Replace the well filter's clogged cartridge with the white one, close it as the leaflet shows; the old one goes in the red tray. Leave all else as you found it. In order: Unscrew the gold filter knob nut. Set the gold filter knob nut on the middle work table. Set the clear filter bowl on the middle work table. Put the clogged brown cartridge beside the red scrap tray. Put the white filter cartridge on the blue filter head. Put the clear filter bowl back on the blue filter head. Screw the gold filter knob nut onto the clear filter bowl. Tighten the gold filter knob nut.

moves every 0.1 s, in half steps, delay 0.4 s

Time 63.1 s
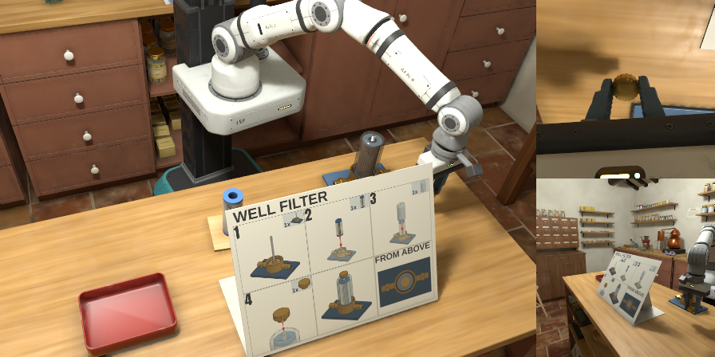C544 R607725476500600500414500450031e544640541

hold
hold
R498506501501500502518
hold
R500504500
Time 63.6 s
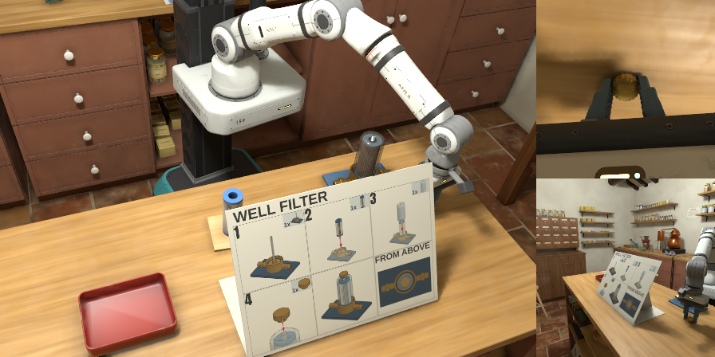C544 R607735476500600499414500450031e546644539

hold
hold
hold
hold
hold
hold
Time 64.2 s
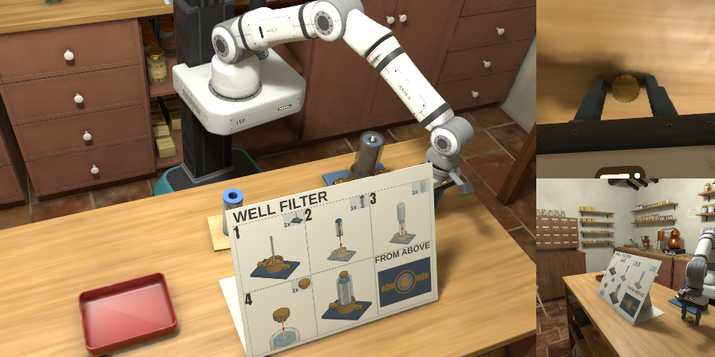C544 R607736476500600500414500450049e546645539

R500472500500500500507
R500442500
R498412501
R498398501
R495388504499502498500
R488390508495502497539
R474396517490504495500
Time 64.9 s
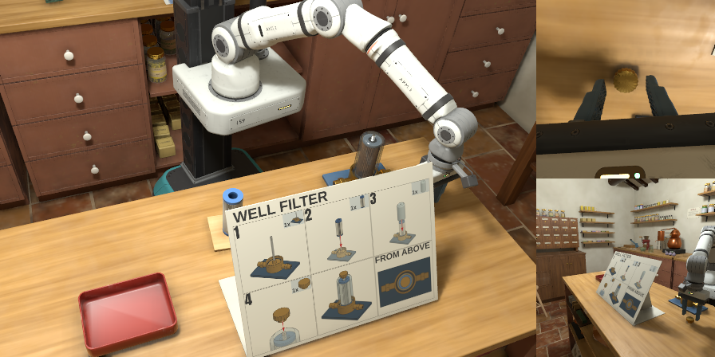C544 R607728476500600500414500450049e545643540

R460404527484508490500
R444418536477510488500
R432436545472512486500
R425456549468512485500
R423470549468514485500
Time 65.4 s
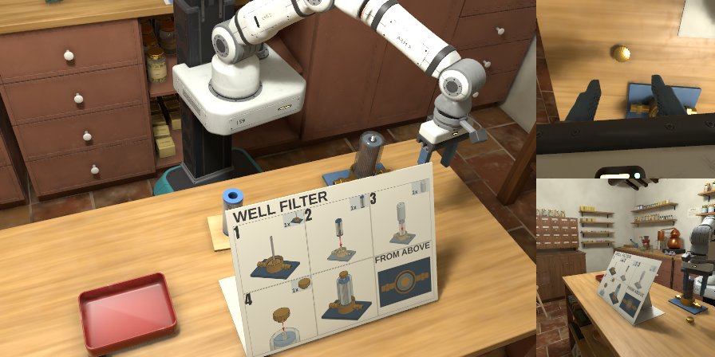C544 R603700479503600495412500452067e539631547

R423478549467514487500
R425484547467514489500
R432492543472512490500
R446506534479508492500
R467526521486506496500
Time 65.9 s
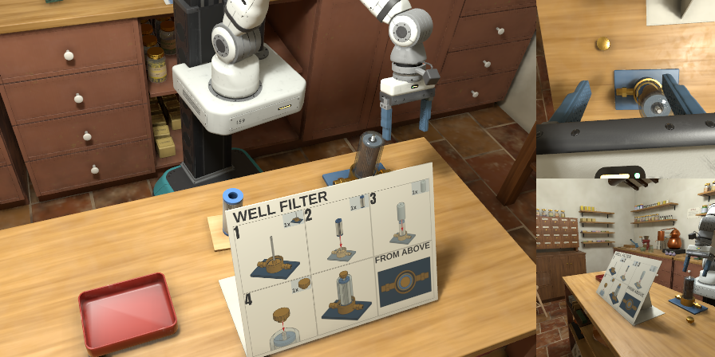C544 R585687490514593467407501462088e516607570

R482536510
R495526504
R498510501500500500500
hold
hold
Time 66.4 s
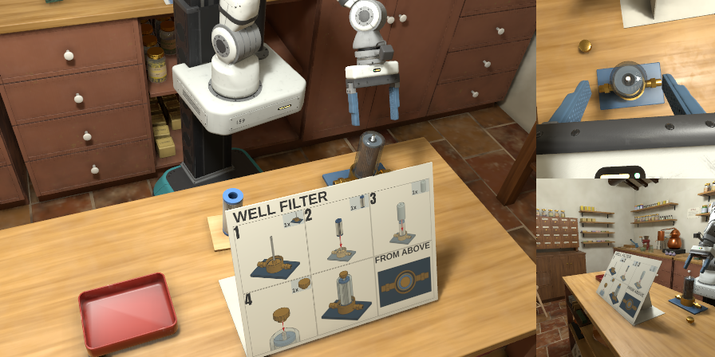C544 R571689499517584448405500470088e500600587

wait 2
R502522493500500500490
R505544484
R505560477
R505560477
R507556481
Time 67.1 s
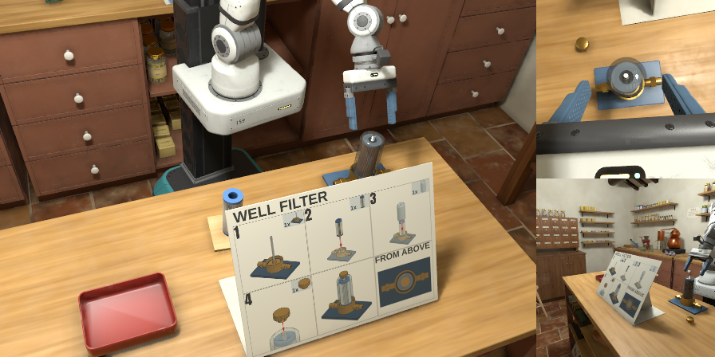C544 R571691499517583448405500470088e501600587

R506546486
R503526491
hold
R500500500
hold
